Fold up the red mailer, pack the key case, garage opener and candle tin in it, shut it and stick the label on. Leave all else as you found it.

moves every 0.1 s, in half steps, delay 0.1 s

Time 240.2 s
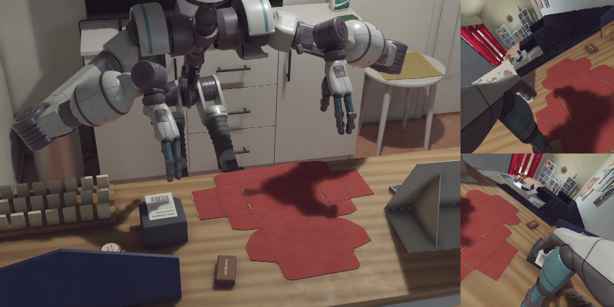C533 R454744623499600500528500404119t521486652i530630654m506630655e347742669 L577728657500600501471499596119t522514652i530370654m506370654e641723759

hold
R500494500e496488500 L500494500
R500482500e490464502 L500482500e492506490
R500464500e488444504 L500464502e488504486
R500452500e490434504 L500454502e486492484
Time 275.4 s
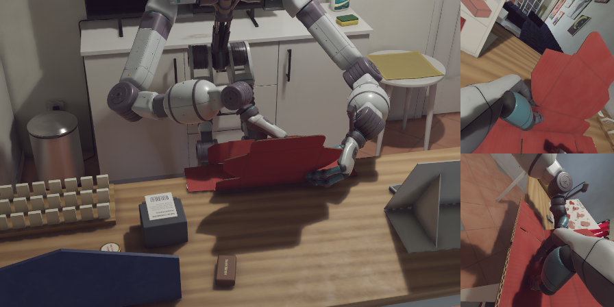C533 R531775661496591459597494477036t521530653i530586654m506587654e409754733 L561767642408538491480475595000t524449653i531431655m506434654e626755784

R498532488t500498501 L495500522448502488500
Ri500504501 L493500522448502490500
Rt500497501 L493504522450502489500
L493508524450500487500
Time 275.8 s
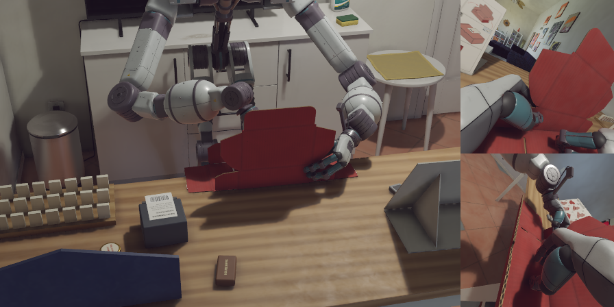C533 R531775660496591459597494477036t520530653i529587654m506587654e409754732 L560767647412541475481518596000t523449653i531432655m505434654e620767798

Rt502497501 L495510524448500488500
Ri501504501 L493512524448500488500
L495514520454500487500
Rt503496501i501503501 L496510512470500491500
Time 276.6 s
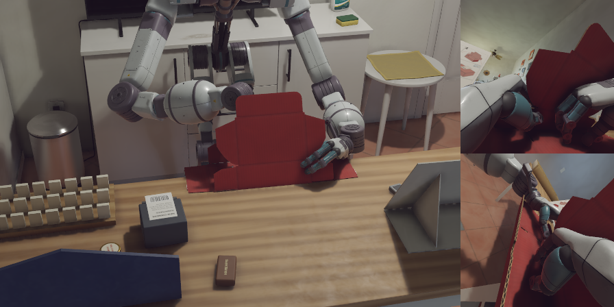C533 R531775660496591459597494477037t520530653i530587655m506587654e409754733 L559769653417535456485562577000t523450653i531432655m505434653e599783807

L498502496504500500500t500474489i498521491m501506497
Rt504495501 L500498490520502503500t500491497i499507497m500502499e556472494
L499494482538502509500t501500500i501500500m500499500e598444483
Rt504494501 L501492478546502511500t501501500i501499500e611424473
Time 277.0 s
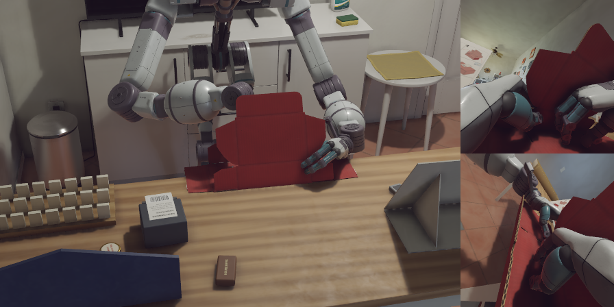C533 R531775660496591459597494476037t520530653i530588655m506587654e410754732 L559768653416535458484557581000t522450653i529432655m505433654e603782806

L501492478548502513500i501500500e599420465
L501492478550502511500t501501500i501500500m500500499e581424460
Rt505495501 L505496478550500511500t501503499i501498499m500498499e563430456
Rt505494501i500502500 L507500476550500511500t500507500i500494499m500494500
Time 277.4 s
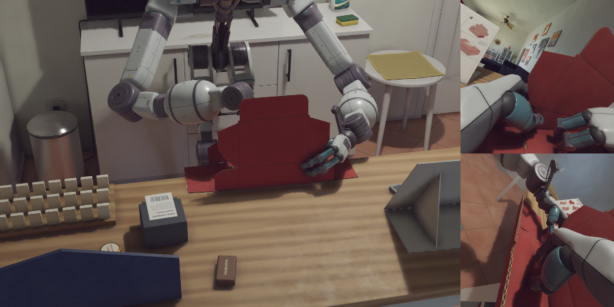C533 R531775660496591459597494477037t520530653i530587655m506587654e410754732 L559766649412540475482521596002t523452653i531430655m505431654e625763797

L511502474550500509500t499510500i499490499m501489500
L519506473552500508500t499511501i499487499m501486500
L531508475548500507500t499511500i499486498m501487500
L545514481536500503500t499509500i499488498m500493500
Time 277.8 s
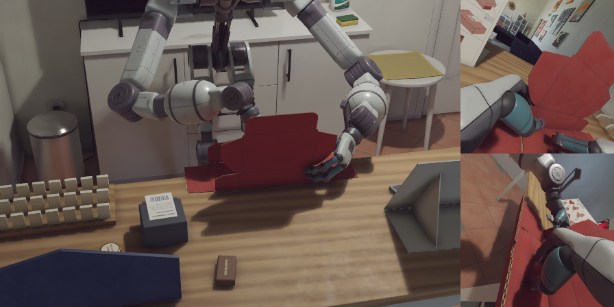C533 R531775660496591459597494477037t520530653i530588655m506587654e410754732 L561766645409539489482484597026t522464653i530416654m506417654e629753787

Rt506494502 L558516486524500501500i499493500
Rt506493502 L562518492514500500500i500501501m500501500
Ri500501500 L556516494508500500500i500505501
L534512495i500506501
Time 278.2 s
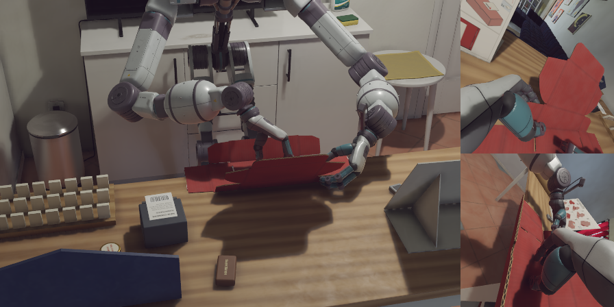C533 R531775660495591459597494477037t521530653i530588655m506587654e410754732 L572768644408539496482469593040t521470653i529408654m506413654e631750784

Li500503501
hold
Ri500500501 L500506496
Rt507493501i500499500 L502504498500500498500
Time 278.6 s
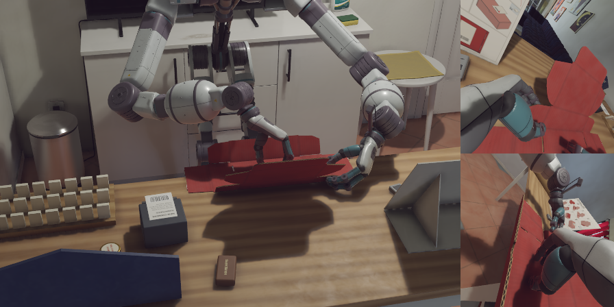C533 R531775660495591459597494477038t521530653i530588655m506587654e410754732 L576769644408539496482468593037t521471653i529413655m506413654e632749784

L504496512492504490500
L507486530484508484500
Rt507493502 L499476540484508486500
Rt504495501i500499500 L485472542490506492500e531488539
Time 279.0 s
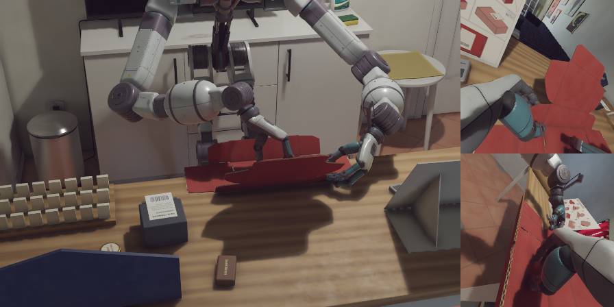C533 R531775660495591459597494477038t521529653i530588655m506587654e410754732 L577768647411545496483475595038t521471653i529412655m506413654e634748788

Rt502502500i500497500m500499500 L469472535494504496500i501502499
Rt501507499i500494499m500497499 L461478529i501503499
Rt501508499 L472490517
R496530492 L496500508
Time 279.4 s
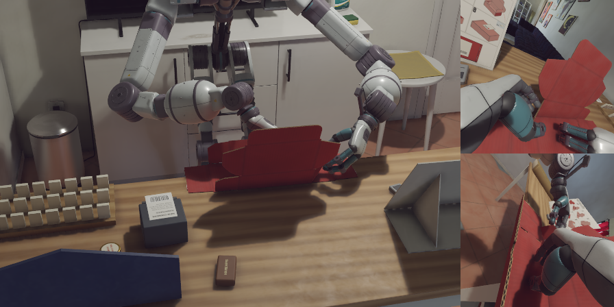C533 R531775660496591459597494477035t520531653i530587655m506585654e409755733 L570761656413549496484481597037t521471653i530412654m506413654e640746795

Rt503504499i500495499 L522512503500500500500
Rt503501500i500497499m500501500 L540518509496500496500i500502500
Rt503499501i500498500m500501501 L547516529486500488500
L542508553473500479500
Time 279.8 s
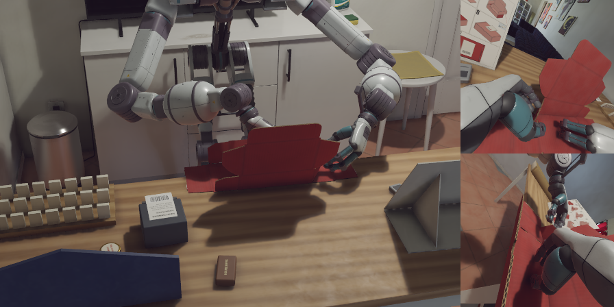C533 R531775660498591458597492477031t519534652i529586654m506585653e409755733 L576763659414550494484484597036t521471653i530414654m506413654e642746801

Rt503498501 L536506575463498471500i499501500
Rt503497501i500499500m500501500 L529506587455498465500i499500500e552468623
L515510592453498463500i500499500e544466623
L499514588457498465500e533466613
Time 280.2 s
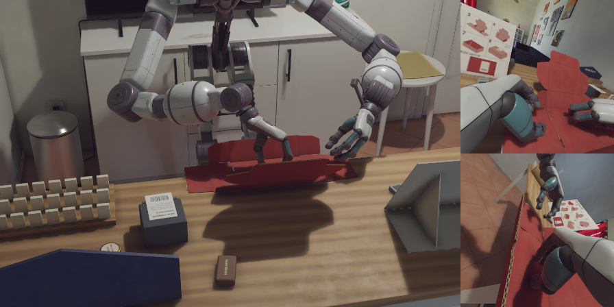C533 R531775660498591458597492477031t519534652i529586654m506586654e409755733 L583764673425563479482511598036t521471653i530415654m506413654e650742819

Ri501500500 L480528579469498477500e515484590
Rt503496501 L470536565484500488500e496508568
L465534541494502496500e481530541
L462522515e476538515
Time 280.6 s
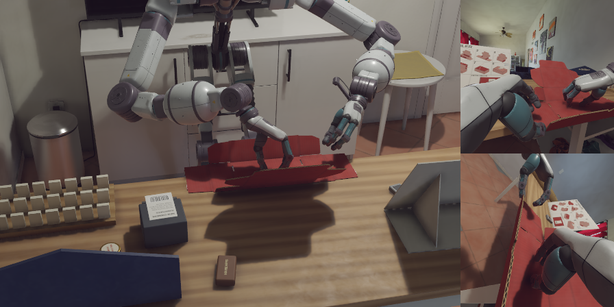C533 R531775660497591458597492477032t519534652i529587654m506586654e409755733 L581769689438569462485537592037t521471653i530414654m506413654e653740839

L460510495e472542493
L461496481e471542479
L477482467e481526467
Rt502497501 L491472454e493510456
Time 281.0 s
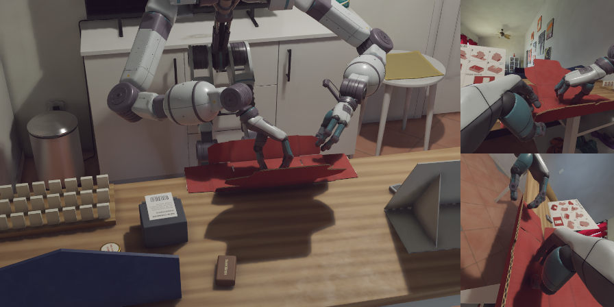C533 R531775660497591458597492477032t519534652i530586654m506586654e409755733 L572770690438569462486538591037t521471653i530414654m506413654e647749840

L492466446e490510446
L482466444e482518442
L470472449e472528443
Ri500499500 L465478457e471530451
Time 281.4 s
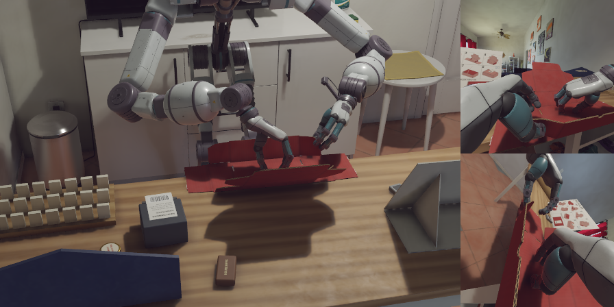C533 R531775660497591458597492477032t519534652i530586654m506586654e409755733 L570763681438569462486538592038t520472653i530414654m506413654e645751829

L475490475t502498500e479522471
L492498488e490508490
Lt502497500e496502500
Rt503498501
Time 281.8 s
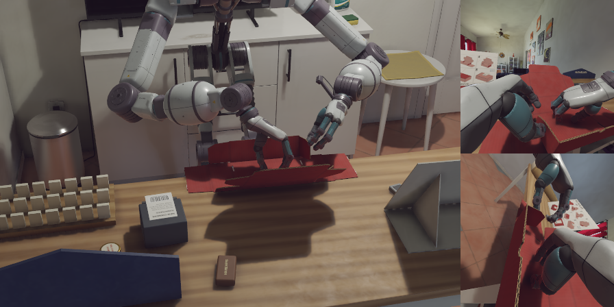C533 R531775660497591458597492477032t519534652i529586654m506586654e409755733 L565760675438569462486538592038t520472653i530414654m506413654e641755822

hold
Lt502498500
L508504504498494492500
L525508517493486478500
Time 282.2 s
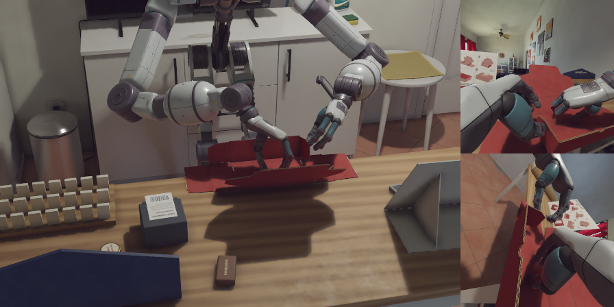C533 R531775660497591458597492477032t519534652i529587654m506586654e409755733 L565760675439569462486538591036t521470653i530414654m506413654e640756823

L539512531489476464500
L547518537485468456500t501500500
L549524539485462450500t499501500
L547530539485458450500
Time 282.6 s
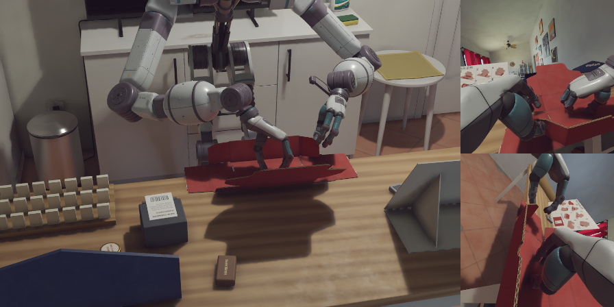C533 R531775660497591458597492477032t519534652i529587654m506586654e409755733 L573762681461577449482548586035t523469653i530414654m506413654e634764832

L545534537485456450500
L545542535483456452500t499501500
L539552527485464460500e372568564
L531566517487474474500e390550555
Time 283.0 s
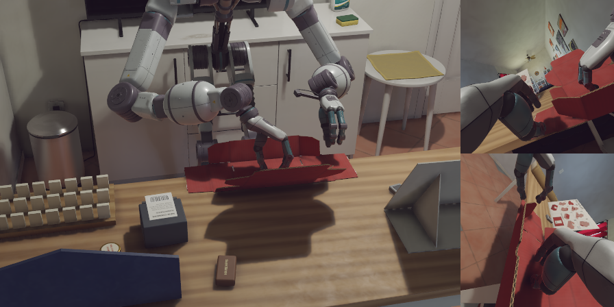C533 R531775660497591458597492477032t519534652i529587654m506586654e409755733 L586769689510574434478567571036t521470653i530414654m506413654e604784850

L522562497492484486500e415534530
L515548478496492492500e444524500
L511524460e475514473
L509510452e495508458
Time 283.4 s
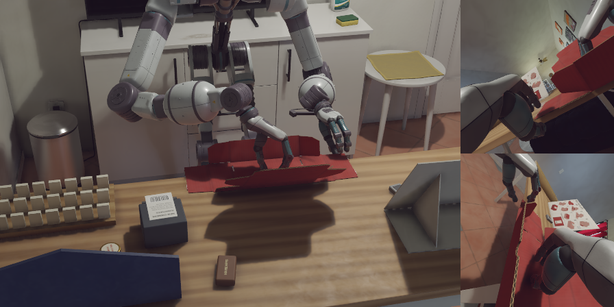C533 R531775660497591458597492477032t519534652i529587654m506586654e409755733 L590779688524569431478573565036t521471653i530414654m506413654e592789851

L507490458500502500500e515498460
L501470476e531490471
L498446488500506500500
L492426492500512500500
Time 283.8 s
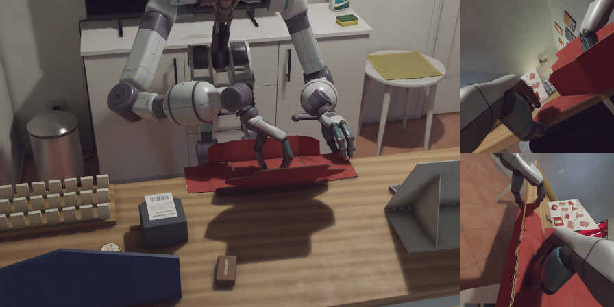C533 R531775660497591458597492477032t519534652i529587654m506586654e409755733 L591776682523568431479573565037t521471653i530414654m506413654e595789845

L482416489500518500500
L470418485500520502500
L457422481502520502500e571460448
L445430480502520500500e560462440
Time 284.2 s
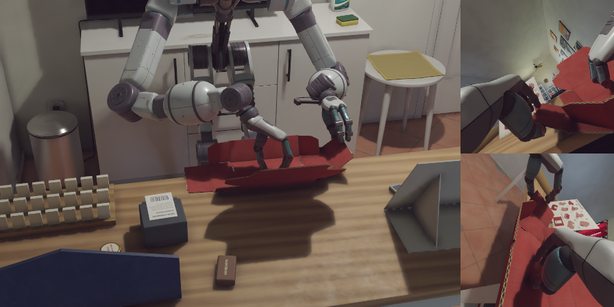C533 R531775660497591458597492477032t519534652i529587654m506586654e409755733 L586757680514568428487573567038t521473653i530414654m506413654e613780836

L437440478504518500500t501497499
L429452476506518502500
L419462476506516502500
L413476479508514502500t501497500
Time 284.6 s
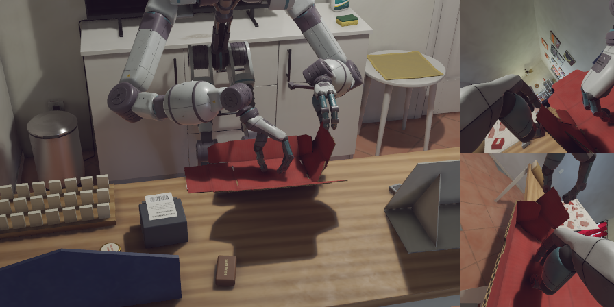C533 R531775660497591458597492477032t519534652i529587654m506586654e409755733 L574746676506570429495572570038t521472653i530414654m506413654e619776825

L415488480508512502500e480500437
L425496482508508502500t502498500e478502447
L454502487e481504469
L494506496500500500500e492504498
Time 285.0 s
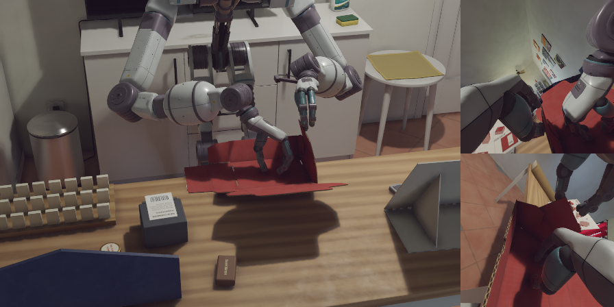C533 R531775660497591458597493477032t519534652i529587654m506586654e409755733 L557742673500573432500568573036t520470653i530414654m506413654e615776812

L536508505496494500500e507504528
L566508510494488500500
L582514514492486500500t502501501
L586526513492484500500
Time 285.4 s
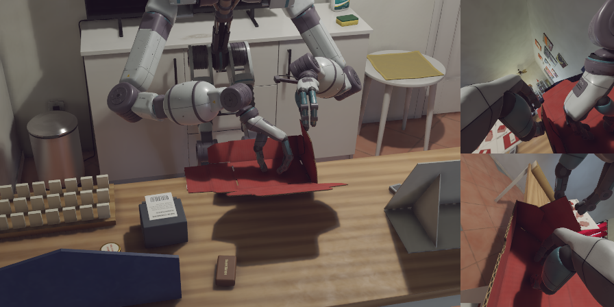C533 R531775660497591458597492477032t519534652i529587654m506586654e409755733 L564742675504572430496570571034t522469653i530414654m506413654e616777819

L586536515494484500500t501502501
L590538515496488498500e516496570
L588534513498492498500t500501500e530482563
L578526510t499500499e534476551
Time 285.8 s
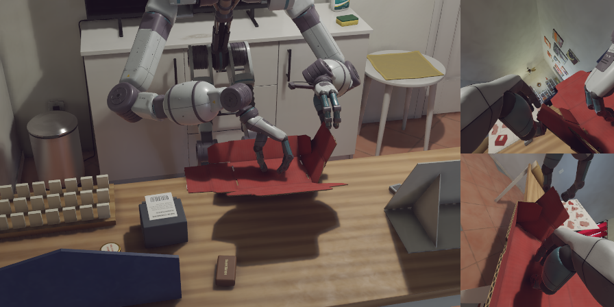C533 R531775660497591458597492477032t519535652i529587654m506586654e409755733 L583749679510569428490573568036t523471654i530414654m506413654e620776834

L554518506e525482535
L526510501t499500500e512492516
Le502500504
hold
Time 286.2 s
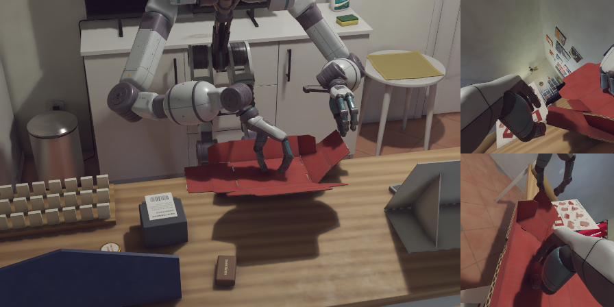C533 R531775660497591458597492477032t519534652i529587654m506586654e409755733 L592751681511568428490573568036t522471653i530414654m506413654e623773838

hold
hold
hold
L500506492
hold
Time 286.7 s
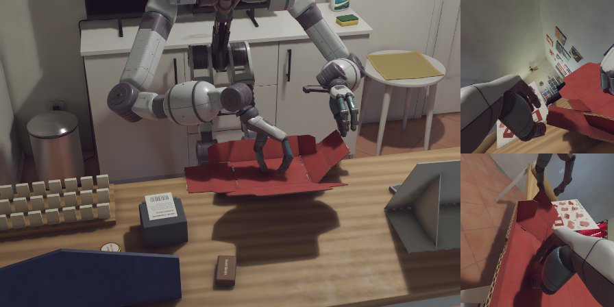C533 R531775660497591458597492477032t519534652i529587654m506586654e409755733 L592751681511568428490573568037t522471653i530414654m506413654e623773838

hold
hold
R498528490500498502500 L500504496500498500500
R498528488
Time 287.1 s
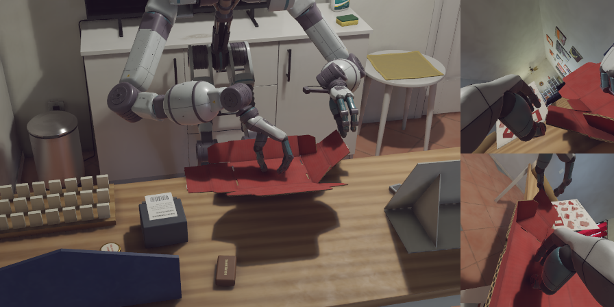C533 R531775660497591458597492477032t519534652i529587654m506586654e409755733 L592752680511568428490573568037t522471653i530414654m506413654e623773838

R498528484502496500500 L500504496500496500500
R497528482502496500500 L500504494
R497528482
R497528482500496500500 L500504494500498500500
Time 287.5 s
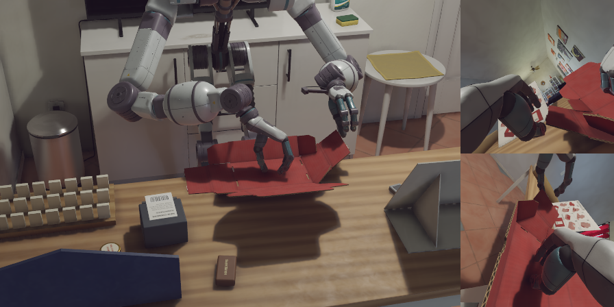C533 R531775658498591458598493480032t519534652i529585654m506586654e409754732 L592752680513568428488573567037t522471653i530414654m506413654e621775837

hold
Rt502498501
Ri500500501
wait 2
Rt502497501
L510506494506504508500t500504500i500496501m500496501
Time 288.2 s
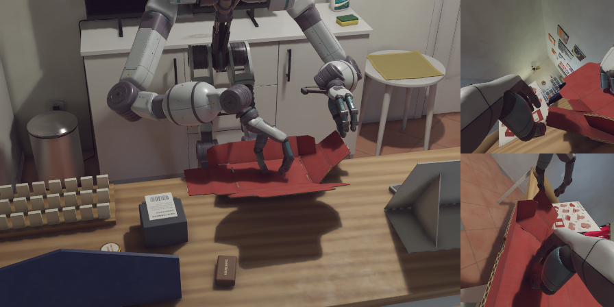C533 R531775658499591458598493481032t520533652i529584654m506586654e409753732 L592751680514568428488573567037t522471653i530414654m506413654e620776837

Ri500502500 L524508489515514522500t500507500i500493501m500493501
L536508485521522531500t500510500i500490500m500490500
L540508485523526535500t500511500i500489500m500489500
L540508483523528535500t500511500i500489500m500489500
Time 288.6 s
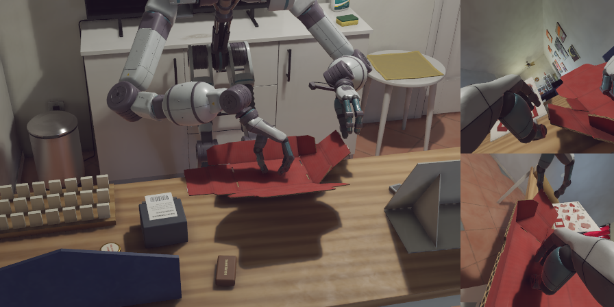C533 R531775658498591458598493481032t520534652i529585654m506586654e409753731 L595753679499575433485566574050t522477653i530407655m506406655e632766836

L537510481523528535500t500511500i500489500m500489500
L531510477523526533500t500511500i500490500m500490500
L525512473519520529500t500511500i500490500m500490500
L519512471517518526500t500509500i500491500m500491500
